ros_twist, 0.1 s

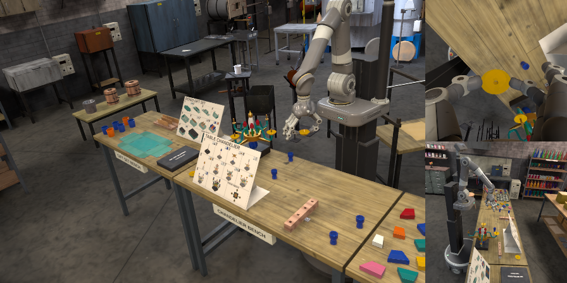R 398 61 1148, 1 1 -100, 89 -45 1, 48, tips 0 -37 162, 30 95 176, 0 34 165, -30 95 176. Base. Camera 1508 1206 1958, -40 -79 -46, -85 51 -14

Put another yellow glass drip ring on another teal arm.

twist: {linear: {x: 0.007, y: -0.223, z: 0.060}, angular: {x: -0.01, y: -0.02, z: -0.07}}
gripper: {position: 0.033}
thumb: {thumb_x: 0.000, thumb_y: 0.000, thumb_z: 0.000}
index: {index_x: 0.000, index_y: 0.000, index_z: 0.000}
middle: {middle_x: 0.000, middle_y: 0.000, middle_z: 0.000}
ring: {ring_x: 0.000, ring_y: 0.000, ring_z: 0.000}
cmd_vel: {linear: {x: 0.000, y: 0.000}, angular: {z: 0.00}}
